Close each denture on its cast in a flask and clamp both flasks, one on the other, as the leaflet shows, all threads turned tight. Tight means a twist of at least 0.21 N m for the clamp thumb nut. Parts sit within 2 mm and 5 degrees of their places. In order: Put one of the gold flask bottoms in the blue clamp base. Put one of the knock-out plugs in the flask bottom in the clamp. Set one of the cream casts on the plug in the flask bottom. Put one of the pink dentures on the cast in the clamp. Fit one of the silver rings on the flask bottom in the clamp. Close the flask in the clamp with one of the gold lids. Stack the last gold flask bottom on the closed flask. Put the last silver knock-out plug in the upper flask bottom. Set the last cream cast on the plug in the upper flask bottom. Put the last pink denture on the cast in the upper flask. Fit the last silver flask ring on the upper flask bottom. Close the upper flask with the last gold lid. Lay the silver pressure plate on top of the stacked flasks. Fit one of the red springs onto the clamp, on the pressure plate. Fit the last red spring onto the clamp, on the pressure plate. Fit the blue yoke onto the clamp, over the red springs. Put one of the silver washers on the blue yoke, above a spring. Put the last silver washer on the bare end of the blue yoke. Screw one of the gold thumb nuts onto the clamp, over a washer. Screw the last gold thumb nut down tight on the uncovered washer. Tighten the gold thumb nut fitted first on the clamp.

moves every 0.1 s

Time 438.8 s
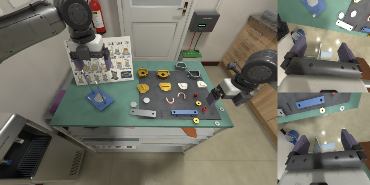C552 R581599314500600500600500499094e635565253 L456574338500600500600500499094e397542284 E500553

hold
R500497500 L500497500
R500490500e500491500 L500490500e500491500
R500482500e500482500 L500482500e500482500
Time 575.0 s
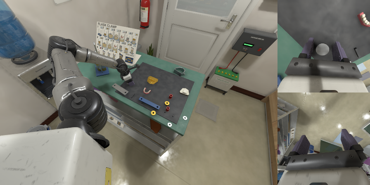C552 R586600161500600500512500401094e532565100 L484666405534594508523500403056e410575369 E583553

L500500500500500500460
hold
L500500500500500500460
L500500500500500500490
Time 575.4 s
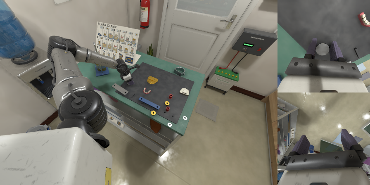C552 R586600161500600500512500401094e532565100 L484666405534594508523500403040e410575369 E583553

L500500500500500500490
L500500500500500500490
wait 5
L500493500
L499484500
L496472500e485493491
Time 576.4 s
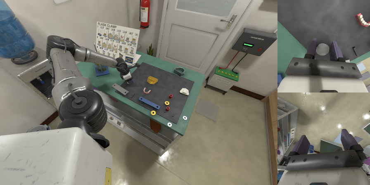C552 R586600161500600500512500401094e532565100 L484664405534594508523500403039e408574368 E583553

Re500499500 L490463501e480491485
L479459501500499500500e475488480
L468461501e471487475
L459466501500499500500e467488469
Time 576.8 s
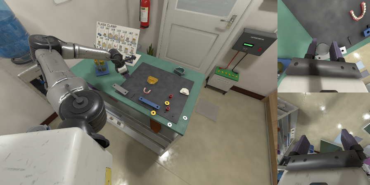C552 R586600161500600500512500401094e532565100 L475646405533594509524500403039e398569360 E583553

L452471501e470490468
L446475502500499500500e470493465
L445477503e472494464
L454483502500499500500e481496473
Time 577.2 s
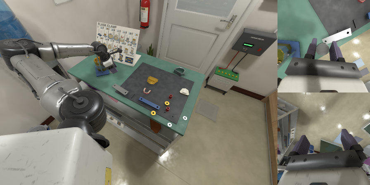C552 R586600161500600500512500401094e532565100 L453635406534594509525500403039e384566345 E583553

L464489501500499500500e487497480
L470490501500499500500e497473489
L469490500499499500500e510440496
L464488502e523427502
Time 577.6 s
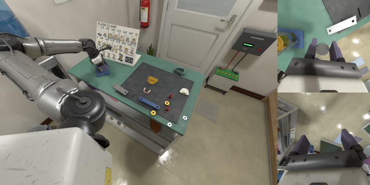C552 R586600161500600500512500401094e532565100 L438630406534594509527500404039e383553339 E583553

L459487505500499500500e528434503
L455486506501498500500e526451503
L448485509e518469501
L443486515500498500500e507490502
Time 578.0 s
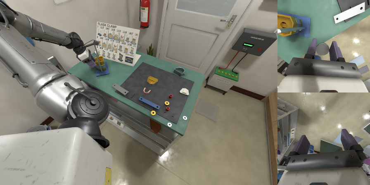C552 R586600161500600500512500401094e532565100 L418624409533594510529500404039e393531340 E583553

L444490523
L454498533500499500500
L473510545
L492519552
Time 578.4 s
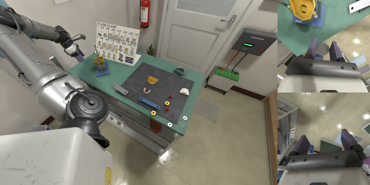C552 R586600161500600500512500401094e532565100 L398623423534594510530500405039e393541347 E583553

L508523553
L519524548
L529522539
L536518529
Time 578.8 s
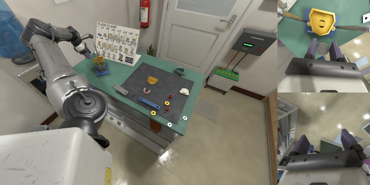C552 R586600161500600500512500401094e532565100 L405632443534594510530500405039e404558364 E583553

L540514520
L536513513
L523512508
L511510504
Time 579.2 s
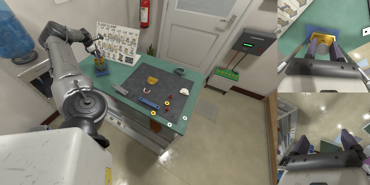C552 R586600161500600500512500401094e532565100 L419638449533594511530500405039e412562370 E583553

L504505501
hold
hold
hold
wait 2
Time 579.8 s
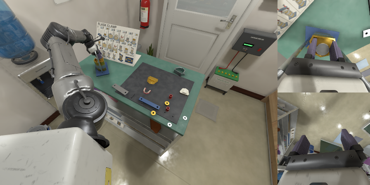C552 R586600161500600500512500401094e532565100 L420639450533594511530500405039e413563370 E583553

L500500500
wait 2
L500502500
L499505499
L500508499
L500511500
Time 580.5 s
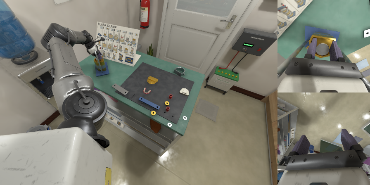C552 R586600161500600500512500401094e532565100 L420641449533594511530500405039e413564370 E583553

L500512501
L500510500
L500506500500500501500
hold
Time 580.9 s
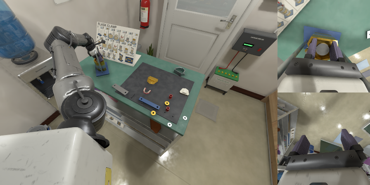C552 R586600161500600500512500401094e532565100 L420645450533594511530500405039e414567371 E583553

hold
hold
L500501500500500500510
L500501500500500500504
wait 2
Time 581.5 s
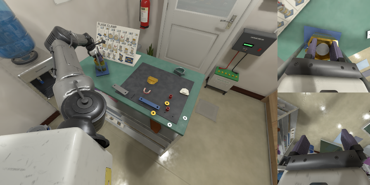C552 R586600161500600500512500401094e532565100 L420645450533594511530500405042e414567371 E583553

hold
hold
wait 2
L500493499
L498486499e495492497
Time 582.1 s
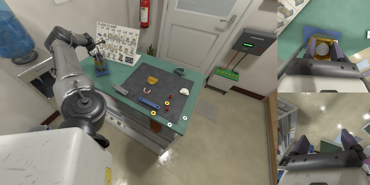C552 R586600161500600500512500401094e532565100 L420645450533594511530500405043e414566371 E583553

L487483496e489491492
L476482492
L467485486
L466489480500500500538
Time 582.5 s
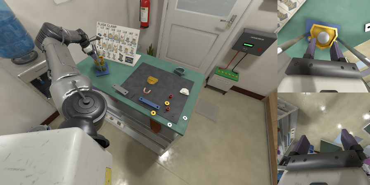C552 R586600161500600500512500401094e532565100 L411637446533594511530500405043e408562367 E583553

L473493467
L483496455
L494499446
L505500442
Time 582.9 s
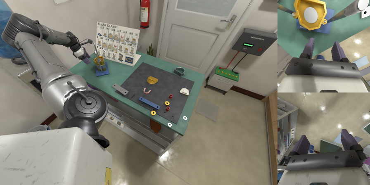C552 R586600161500600500512500401094e532565100 L403635428532594511531501405057e396549354 E583553

L517502443499504499500e484469467
L528503446499508499500e490474473
L540504454499512500500e499478485
L550504462500516500500
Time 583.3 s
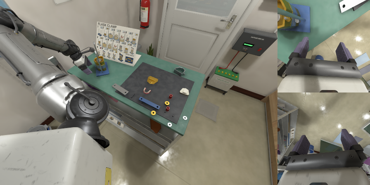C552 R586600161500600500512500401094e532565100 L414636406533594508521501402081e392537343 E583553

L556504470500519499500
L559503475499521499500
L560503480499523500500
L561503484500523500500e525497523
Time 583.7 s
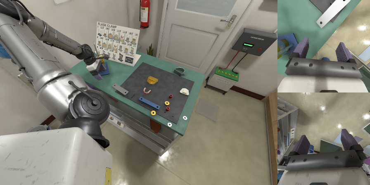C552 R586600161500600500512500401094e532565100 L438637394534594497490500401081e400531348 E583553

L561503486500523500500e526501525
L561503488499523500500
L561503490499523500500
L562503491500523499500
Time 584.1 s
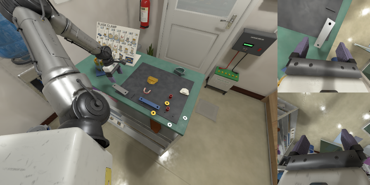C552 R586600161500600500512500401094e532565100 L461639389531594486460500408081e413532360 E583553

L561503492500524499500e532513526
L561503493500524500500e533518526
L561503493500523500500e534521525
L561503492500523500500e534525524
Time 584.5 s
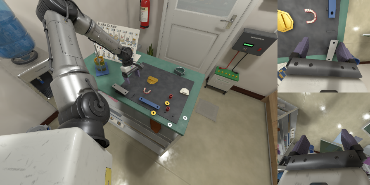C552 R586600161500600500512500401094e532565100 L488640386524594476431500428081e428539371 E583553

L560503493500523500500
L560502493500523499500
L561502493500523499500
L561503493500523500500
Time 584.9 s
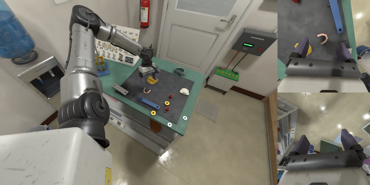C552 R586600161500600500512500401094e532565100 L518641382514594468408500461081e444555380 E583553

L560503493500524500500
L560503493500524499500
L560503494501523499500
L560504494501523500500e561562490
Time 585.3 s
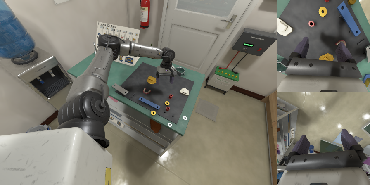C552 R586600161500600500512500401094e532565100 L543642379502594465400500495081e463584383 E583553

L560504493501523500500e568547483
L558504494501522500500e570532478
L553508495500520500500e566519475
L548511495500519500500e562511472
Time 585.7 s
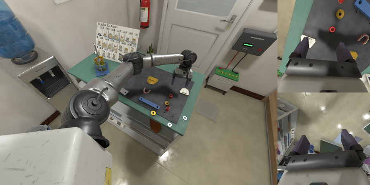C552 R586600161500600500512500401094e532565100 L568644376490594466404500527081e493600374 E583553

L538517496501515499500
L528522497501511499500
L514522500501506500500
L505517502
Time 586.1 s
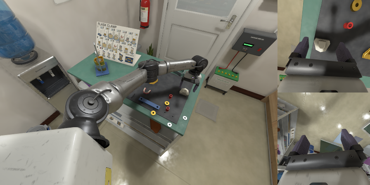C552 R586600161500600500512500401094e532565100 L580653375484594468410500544081e510603364 E583553

L500509503
L499503502501500499500
L500501501
hold
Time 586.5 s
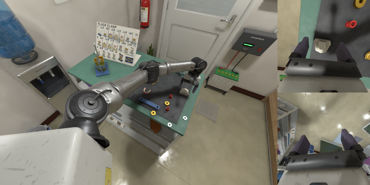C552 R586600161500600500512500401094e532565100 L580655375485594469410500544081e510603364 E583553

hold
hold
hold
L500505499
L500512499
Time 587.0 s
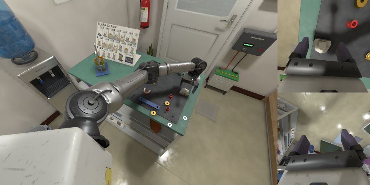C552 R586600161500600500512500401094e532565100 L581657375485594469410500544081e510604363 E583553

L499519499500501500500
L499523499
L500521499
L500515500
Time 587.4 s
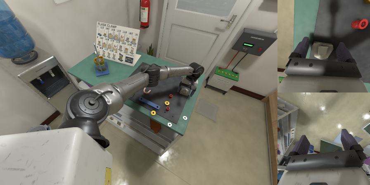C552 R586600161500600500512500401094e532565100 L580665375485594469410500545081e512607361 E583553

L500507500
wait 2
L500500500500500500460
L500500500500500500460
L500500500500500500460
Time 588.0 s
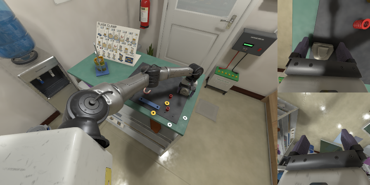C552 R586600161500600500512500401094e532565100 L580666375485594469410500544081e512608360 E583553

hold
L500500500500500500460
L500500500500500500460
L500500500500500500490
L500500500500500500490
L500500500500500500490
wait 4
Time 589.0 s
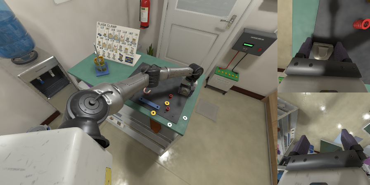C552 R586600161500600500512500401094e532565100 L580666375485594469410500544067e512608360 E583553

L500493500
L500483500
L495470502500499500500
L488461503500496500500
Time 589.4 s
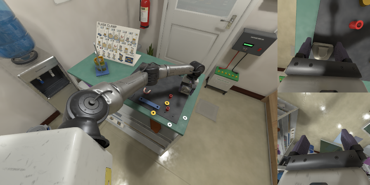C552 R586600161500600500512500401094e532565100 L580662374485594469410500544067e509605363 E583553

L475460505500492500500
L463465507500488500500
L452473509499484500500
L445479509499482500500
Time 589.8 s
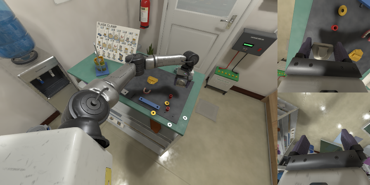C552 R586600161500600500512500401094e532565100 L568646377490594468405500532067e489599376 E583553

L441484510499481501500
L439488511499480501500
L438489512499479500500
L438489512499479500500
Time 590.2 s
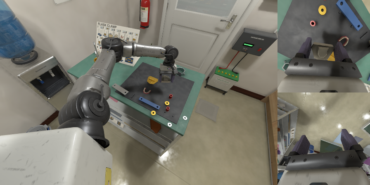C552 R586600161500600500512500401094e532565100 L539639382501594466400500499067e460580384 E583553

L437489512499479500500
L438489512500479500500e457430486
L437490512500479500500e460442481
L437490512500479500500e461452478
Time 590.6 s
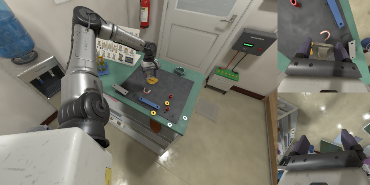C552 R586600161500600500512500401094e532565100 L513634387511594468405501468067e441550379 E583553

L437490512500480500500
L437490513500480500500
L438490513500480500500
L438490512500480501500e465481474
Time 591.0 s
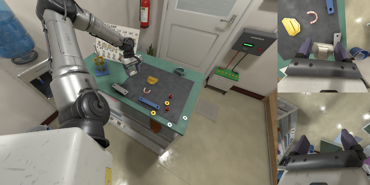C552 R586600161500600500512500401094e532565100 L486630392521594473419501441067e425535368 E583553

L438490512500479501500
L438490512500479500500
L438490512500480500500
L438490512499480500500e471495474
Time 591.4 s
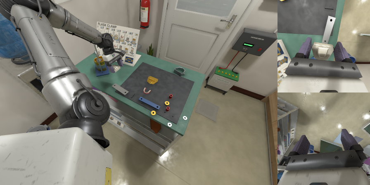C552 R586600161500600500512500401094e532565100 L459626398528594480441501419067e410529356 E583553

L438490513500480500500e472498475
L437490513500480501500e476499476
L437490513500480501500e479501479
L438491513500480500500
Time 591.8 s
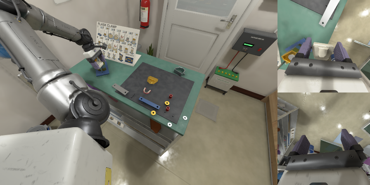C552 R586600161500600500512500401094e532565100 L431622403533594489468500405067e399529345 E583553

L438491515500479500500
L439492517500479501500
L439493520500478501500e496506500
L441496524500478500500
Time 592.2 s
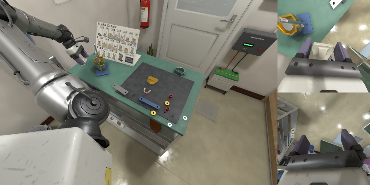C552 R586600161500600500512500401094e532565100 L404619411535594500500500400067e394532342 E583553

L447501533500478500500
L460507541500479501500
L490515547501485501500
L520522548501493501500e519534536
